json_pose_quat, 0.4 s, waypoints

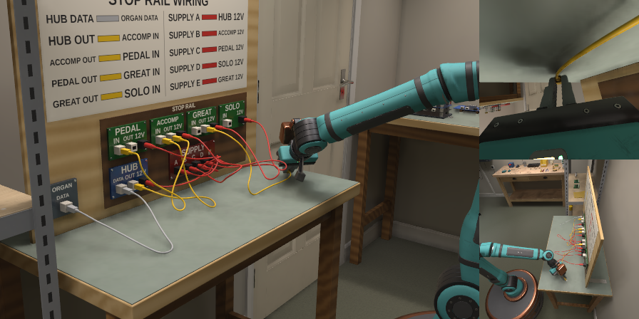R 524 -312 886, 23 -73 -64, 95 30 0, 11. Base. Camera 577 1347 1374, 6 -96 -27, -100 -6 1
{"arm": {"position": [0.524, -0.312, 0.886], "rotation": [0.339, 0.534, 0.732, -0.251], "gripper": 0.011}, "base": [0.000, 0.000, 0.000]}

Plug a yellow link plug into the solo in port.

{"arm": {"position": [0.508, -0.270, 1.032], "rotation": [0.383, 0.446, 0.798, -0.134], "gripper": 0.000}}
